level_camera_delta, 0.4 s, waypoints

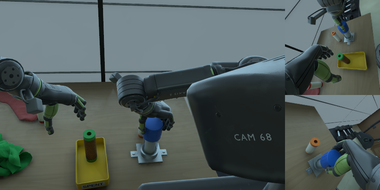R 71 532 505, -1 100 0, 79 1 61, 53, tips 16 14 124, 21 81 125, 5 82 124, -12 75 121, -28 78 109. L -174 465 439, 0 100 0, -74 0 -67, 74, tips 15 -2 125, 21 -91 125, 4 -91 125, -12 -91 121, -28 -93 108. Base. Camera 671, 5 63 78, 100 -8 0

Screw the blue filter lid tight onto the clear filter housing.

R505501501500600499485t499526495i499485498m500490498r500499500l500500500 L500500500500500500501t500500500i500500499m500499500r500500500l501501500 B500500500
